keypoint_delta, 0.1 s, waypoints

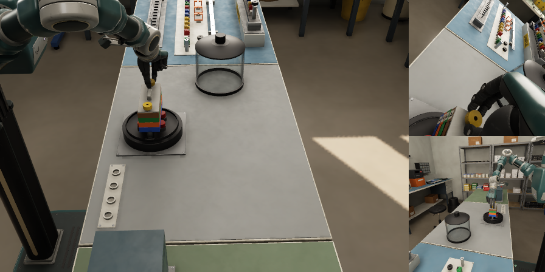R -163 678 1054, 0 100 0, 6 0 100, 16, tips 16 31 124, 23 61 125, 5 62 124, -10 43 56, -22 42 51. Base. Camera 832, 0 65 76, 100 0 0

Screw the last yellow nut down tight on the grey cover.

R501498502501501503500501494t500499500i500500500m500500500r500500500l501499501 B500500501
